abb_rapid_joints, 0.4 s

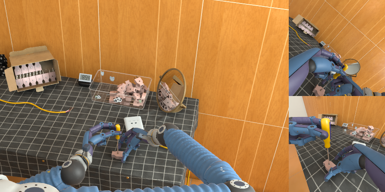R joints 80 66 -94 100 127 -33 -12, 676 -293 627, -31 56 -77, 88 47 -1, 37, tips 15 4 144, 15 78 142, 6 35 80, -9 31 70. L joints 31 2 -59 106 -54 -58 150, 664 -271 747, 67 -74 -1, -74 -67 -4, 13, tips 17 -27 145, 24 -55 142, 7 -54 142, -9 -29 61. Torso joints 217. Camera -521 -616 1936, 76 15 -64, 22 -97 3
T_ROB_R: MoveAbsJ [79.5,65.6,-93.7,100.0,127.3,-32.8,-11.7], vmax, fine, tool0;
T_ROB_R: g_MoveTo 37.2;
T_ROB_R: Set_thumb [15.4,4.0,143.7];
T_ROB_R: Set_index [15.3,77.5,142.5];
T_ROB_R: Set_middle [6.4,34.7,79.6];
T_ROB_R: Set_ring [-8.9,31.3,70.2];
T_ROB_L: MoveAbsJ [31.0,1.6,-59.2,105.8,-54.3,-58.2,150.0], vmax, fine, tool0;
T_ROB_L: g_MoveTo 13.1;
T_ROB_L: Set_thumb [16.9,-26.7,144.8];
T_ROB_L: Set_index [23.8,-55.2,142.3];
T_ROB_L: Set_middle [7.0,-54.5,142.4];
T_ROB_L: Set_ring [-8.8,-29.0,61.4];
Set_torso [216.8];

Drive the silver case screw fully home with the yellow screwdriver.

T_ROB_R: g_MoveTo 36.9;
T_ROB_R: Set_thumb [15.0,3.9,143.6];
T_ROB_R: Set_index [15.4,77.6,142.5];
T_ROB_R: Set_middle [6.5,34.5,80.4];
T_ROB_R: Set_ring [-8.9,31.4,69.9];
T_ROB_L: MoveAbsJ [30.9,1.6,-59.2,105.5,-54.5,-58.0,150.3], vmax, fine, tool0;
T_ROB_L: g_MoveTo 0.1;
T_ROB_L: Set_thumb [18.3,-56.5,141.4];
T_ROB_L: Set_index [21.3,-40.1,136.3];
T_ROB_L: Set_middle [5.2,-41.0,135.1];
T_ROB_L: Set_ring [-8.8,-29.4,61.1];
